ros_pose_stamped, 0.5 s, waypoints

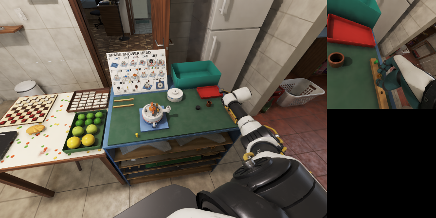R 390 -730 44, 1 0 -100, 50 -86 0, 17, tips 15 31 124, 24 63 125, 6 63 125, -10 40 66, -21 39 60. Base. Camera 61 -45 701, 59 -33 -74, -48 -87 0
pose: {position: {x: 0.3899, y: -0.7295, z: 0.0436}, orientation: {x: 0.965, y: 0.261, z: 0.002, w: 0.001}}
gripper: {position: 0.0174}
thumb: {thumb_x: 0.0145, thumb_y: 0.0306, thumb_z: 0.1243}
index: {index_x: 0.0236, index_y: 0.0629, index_z: 0.1254}
middle: {middle_x: 0.0060, middle_y: 0.0629, middle_z: 0.1253}
ring: {ring_x: -0.0098, ring_y: 0.0404, ring_z: 0.0662}
little: {little_x: -0.0210, little_y: 0.0386, little_z: 0.0597}
base: {forward: 0.0000, left: 0.0000, turn_left: 0.000}

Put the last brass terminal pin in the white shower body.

pose: {position: {x: 0.3899, y: -0.7298, z: 0.0435}, orientation: {x: 0.965, y: 0.261, z: 0.002, w: 0.001}}
gripper: {position: 0.0010}
thumb: {thumb_x: 0.0146, thumb_y: 0.0387, thumb_z: 0.1244}
index: {index_x: 0.0236, index_y: 0.0535, index_z: 0.1256}
middle: {middle_x: 0.0060, middle_y: 0.0539, middle_z: 0.1255}
ring: {ring_x: -0.0099, ring_y: 0.0404, ring_z: 0.0655}
little: {little_x: -0.0207, little_y: 0.0386, little_z: 0.0598}
base: {forward: -0.0001, left: -0.0002, turn_left: 0.000}
